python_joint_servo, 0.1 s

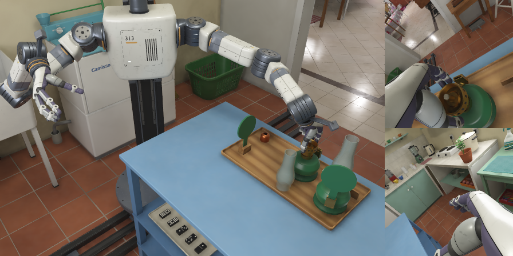R joints 42 52 -11 122 61 -72 91, 566 -224 1200, 37 80 -47, 90 -44 -4, 96, tips 15 -12 123, 21 106 124, 4 106 125, -13 107 122, -28 104 102. L joints 77 46 -72 50 48 -114 124, 581 556 958, 0 -1 -100, 62 -78 1, 65, tips 15 -7 124, 24 -87 126, 6 -87 126, -10 -40 66, -22 -39 59. Torso joints 698. Base. Camera 1458 0 1729, -80 12 -59, 15 99 0
right.servo_j([0.741, 0.915, -0.184, 2.127, 1.063, -1.254, 1.583])
right.gripper.move(0.096)
right.move_thumb(0.015, -0.012, 0.123)
right.move_index(0.021, 0.106, 0.124)
right.move_middle(0.004, 0.106, 0.125)
right.move_ring(-0.013, 0.107, 0.122)
right.move_little(-0.028, 0.104, 0.102)
left.servo_j([1.349, 0.810, -1.249, 0.873, 0.834, -1.994, 2.157])
left.gripper.move(0.065)
left.move_thumb(0.015, -0.007, 0.124)
left.move_index(0.024, -0.087, 0.126)
left.move_middle(0.006, -0.087, 0.126)
left.move_ring(-0.010, -0.040, 0.066)
left.move_little(-0.022, -0.039, 0.059)
torso.move(0.698)
base.move(0.000, 0.000, 0.000)

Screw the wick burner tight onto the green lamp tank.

left.servo_j([1.352, 0.797, -1.244, 0.843, 0.835, -2.002, 2.174])
left.gripper.move(0.059)
left.move_thumb(0.015, -0.012, 0.124)
left.move_index(0.024, -0.083, 0.126)
left.move_middle(0.006, -0.082, 0.126)
left.move_little(-0.021, -0.039, 0.059)
